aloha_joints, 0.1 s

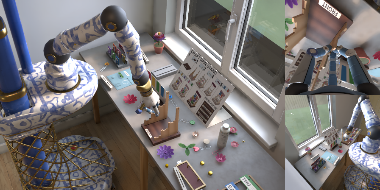R joints 48 46 13 125 20 -6 -147, 418 -231 82, 28 -8 -96, 6 100 -6, 0, tips 0 -10 147, 4 4 145, -5 4 145. Torso joints 502. Base. Camera -213 -1244 1320, 35 64 -69, 88 -48 0
[0.833, 0.806, 0.219, 2.175, 0.346, -0.104, -2.569, 0.00, 0.000, -0.010, 0.147, 0.004, 0.004, 0.145, -0.005, 0.004, 0.145, 0.502, 0.000, 0.000, 0.000]

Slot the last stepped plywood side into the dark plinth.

[0.836, 0.818, 0.221, 2.172, 0.342, -0.113, -2.568, 0.03, 0.000, 0.006, 0.138, -0.011, -0.006, 0.133, 0.010, -0.006, 0.133, 0.502, 0.000, 0.000, 0.000]
